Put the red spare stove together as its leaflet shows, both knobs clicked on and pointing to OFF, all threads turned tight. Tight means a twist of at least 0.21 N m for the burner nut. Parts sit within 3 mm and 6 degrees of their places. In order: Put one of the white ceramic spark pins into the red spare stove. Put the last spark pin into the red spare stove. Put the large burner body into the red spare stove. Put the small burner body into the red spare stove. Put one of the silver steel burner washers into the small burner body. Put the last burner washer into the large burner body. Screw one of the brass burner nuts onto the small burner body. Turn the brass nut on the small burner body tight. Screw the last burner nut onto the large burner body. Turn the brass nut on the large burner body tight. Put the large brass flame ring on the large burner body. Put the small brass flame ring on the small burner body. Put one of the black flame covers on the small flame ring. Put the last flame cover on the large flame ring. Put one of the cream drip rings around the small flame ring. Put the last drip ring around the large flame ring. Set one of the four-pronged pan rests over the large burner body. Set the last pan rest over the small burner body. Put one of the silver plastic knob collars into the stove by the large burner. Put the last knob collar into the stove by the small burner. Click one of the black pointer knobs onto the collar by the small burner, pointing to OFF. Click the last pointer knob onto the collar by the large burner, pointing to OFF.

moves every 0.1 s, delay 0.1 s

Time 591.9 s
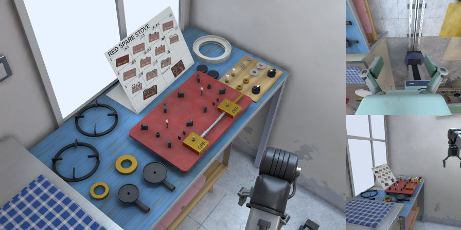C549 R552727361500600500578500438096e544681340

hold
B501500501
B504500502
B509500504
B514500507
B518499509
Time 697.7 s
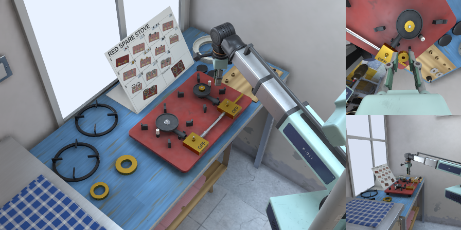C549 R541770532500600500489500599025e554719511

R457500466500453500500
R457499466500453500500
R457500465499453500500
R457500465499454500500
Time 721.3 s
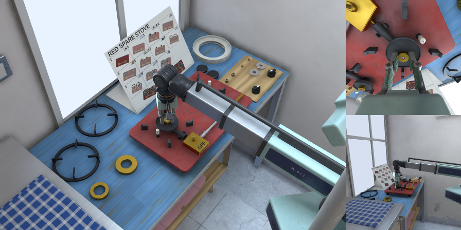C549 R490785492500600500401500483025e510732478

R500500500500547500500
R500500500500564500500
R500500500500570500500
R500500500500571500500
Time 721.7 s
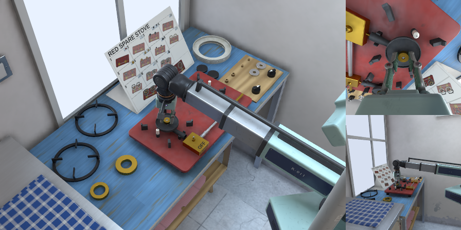C549 R490785492500600500404500526025e510732478

R500500500500572500500
R500500500500572500500
R500500500500572500500
R500500500500572500500
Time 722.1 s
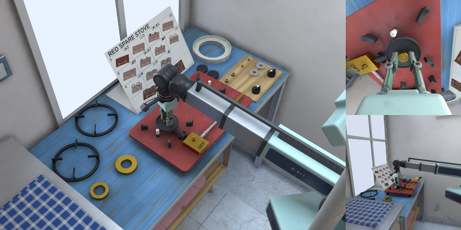C549 R490785492500600500456500590025e511732478

R500500500500573500500
R500500500500573500500
R500500500500572500500
R500500500500572500500
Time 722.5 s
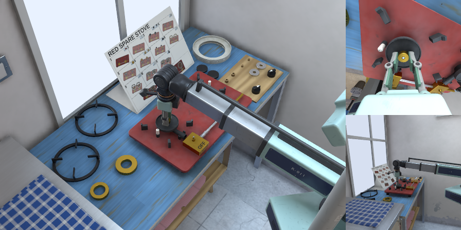C549 R490785492500600500529500596025e511732478

R500500500500572500500
R500500500500572500500
R500500500500572500500
R500500500500573500500
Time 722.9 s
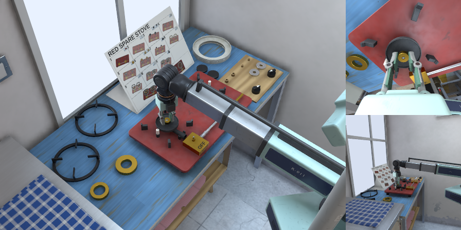C549 R490785492500600500595500531025e511732478

R500500500500573500500
R500500500500572500500
R500500500500572500500
R500500500500572500500
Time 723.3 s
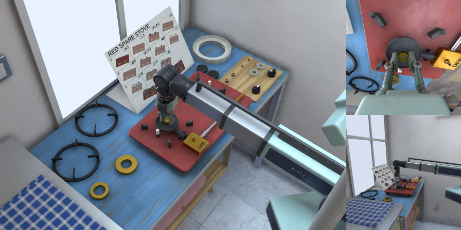C549 R490785492500600500585500448025e511732478

R500500500500569500500
R500500500500549500500
hold
hold
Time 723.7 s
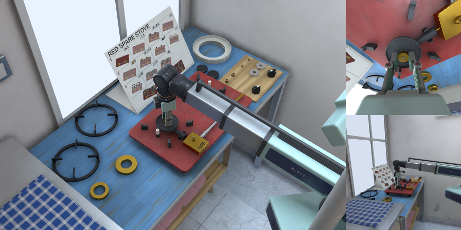C549 R490785492500600500524500403025e511732478

R500500500500502500500
hold
hold
R500500500500500500511
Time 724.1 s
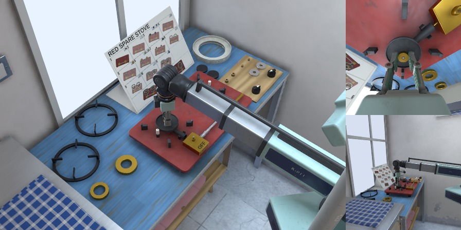C549 R490785492500600500517500401025e511732478

hold
hold
hold
hold
hold
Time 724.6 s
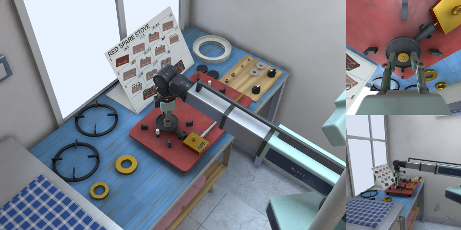C549 R490785492500600500516500401036e511732478

R500500500500487500500
R500500500500464500500
R500500500500444500500
R500500500500433500500
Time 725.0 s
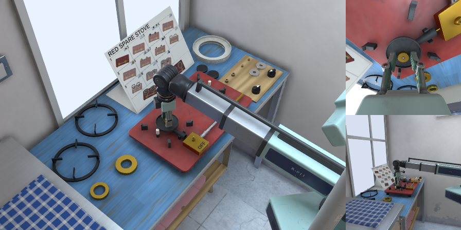C549 R490785492500600500531500405036e511732478

R500500500500429500500
R500500500500428500500
R500500500500428500500
R500500500500428500500
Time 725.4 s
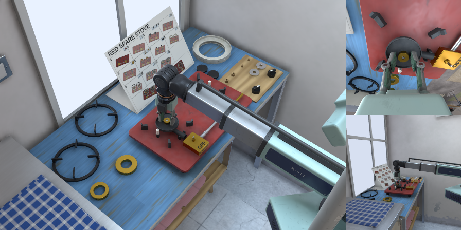C549 R490785492500600500594500467036e511732478

R500500500500428500500
R500500500500428500500
R500500500500428500500
R500500500500428500500
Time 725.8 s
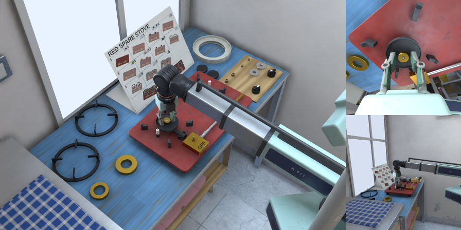C549 R490785492500600500587500550036e511732478

R500500500500428500500
R500500500500427500500
R500500500500427500500
R500500500500428500500
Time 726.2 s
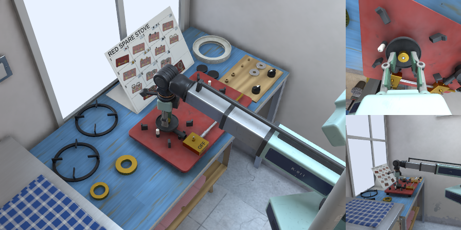C549 R490785492500600500519500598036e511732478

R500500500500428500500
R500500500501428500500
R500500500501428500500
R500500500500428500500
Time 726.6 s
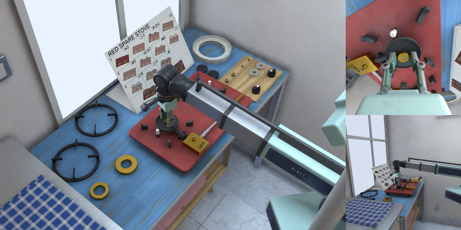C549 R490785492500600500438500579036e511732478

R500500500500428500500
R500500500500428500500
R500500500500440500500
R500500500500463500500
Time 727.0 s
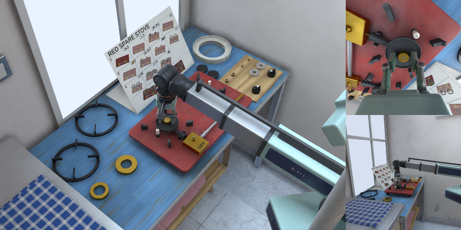C549 R490785492500600500400500506036e511732478

R500500500500484500464
hold
hold
hold
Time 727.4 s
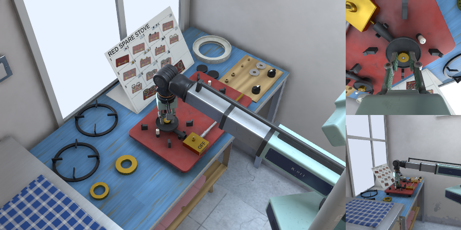C549 R490785492500600500401500483027e511732478

hold
hold
R500500500500513500500
R500500500500536500500
R500500500500557500500
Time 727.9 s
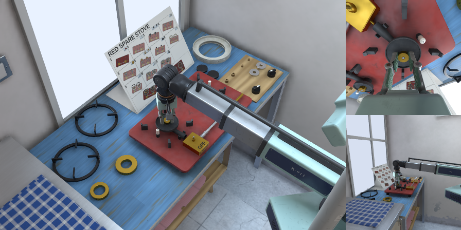C549 R490785492500600500401500487025e511732478

R500500500500568500500
R500500500500571500500
R500500500500572500500
R500500500500573500500
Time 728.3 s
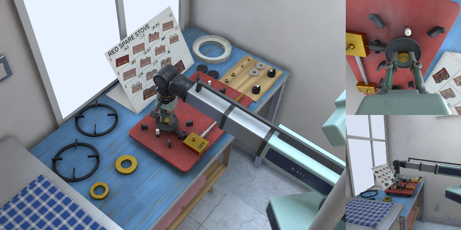C549 R490785492500600500411500546025e511732478

R500500500500573500500
R500500500500573500500
R500500500500573500500
R500500500500573500500
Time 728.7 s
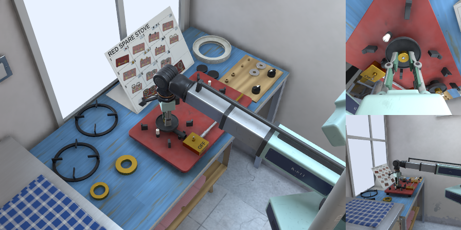C549 R490785492500600500488500599025e511732478

R500500500500573500500
R500500500500573500500
R500500500500573500500
R500500500500573500500
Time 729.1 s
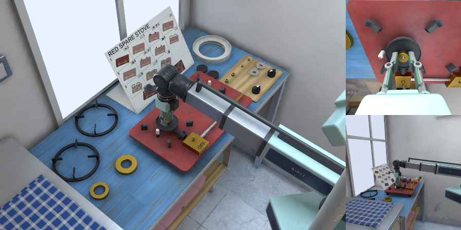C549 R490785492500600500568500574025e511732478

R500500500500572500500
R500500500500572500500
R500500500500573500500
R500500500500573500500
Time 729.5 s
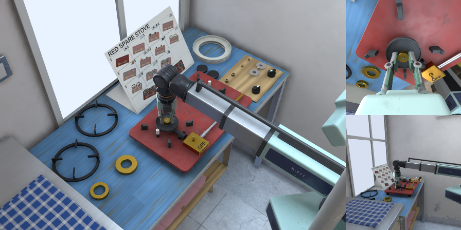C549 R490785492500600500600500497025e511732478

R500500500500573500500
R500500500500573500500
R500500500500573500500
R500500500500560500500
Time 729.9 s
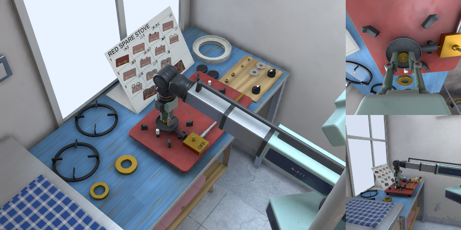C549 R490785492500600500562500422025e511732478

R500500500500537500500
hold
hold
hold
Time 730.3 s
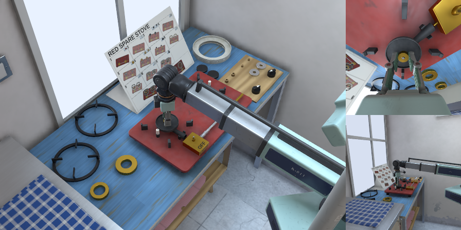C549 R490785492500600500515500401025e511732478

hold
R500500500500502500511
hold
hold
hold
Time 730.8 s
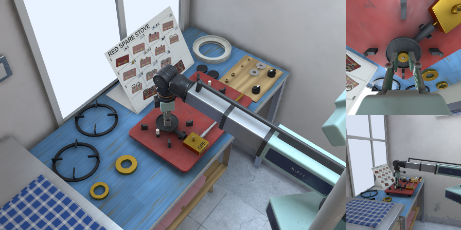C549 R490785492500600500514500401025e511732478

hold
hold
R498490498500498500500
R495482495500494500509
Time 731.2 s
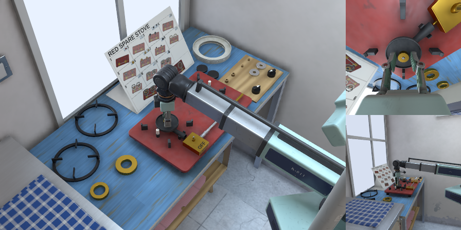C549 R490785492500600500513500401036e511732478

R486479486500481500500
R478484477500469500517
R470491470500459500500
R467495467500455500509
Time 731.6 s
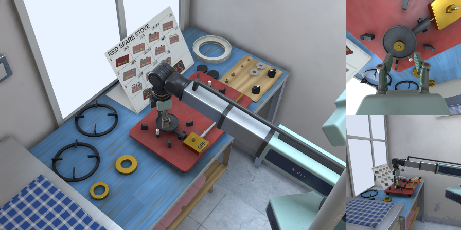C549 R485779487500600500537500407055e507727474

R466498465500454500500
R466499465500454500510
R466500465500453500500
R466500465499453500509
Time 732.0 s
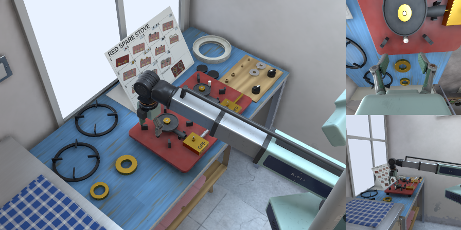C549 R473778475500600501580500440073e496726465

R466501465499453500500
R467503465499454500509
R467510466500455500500
R468518468500457500505
